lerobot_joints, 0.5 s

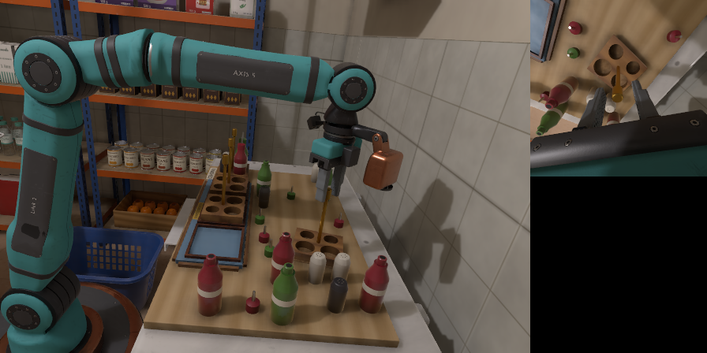R joints 0 8 84 0 88 44, 744 -4 169, -1 0 -100, 70 71 0, 40. Camera 603 -657 472, 0 92 -39, 99 4 9
{"j1.pos": 0.3, "j2.pos": 8.4, "j3.pos": 83.8, "j4.pos": 0.1, "j5.pos": 88.1, "j6.pos": 44.4, "grip.pos": 36}

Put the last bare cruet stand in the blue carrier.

{"j1.pos": 0.3, "j2.pos": 8.2, "j3.pos": 84.5, "j4.pos": -0.3, "j5.pos": 87.2, "j6.pos": 44.5, "grip.pos": 7}
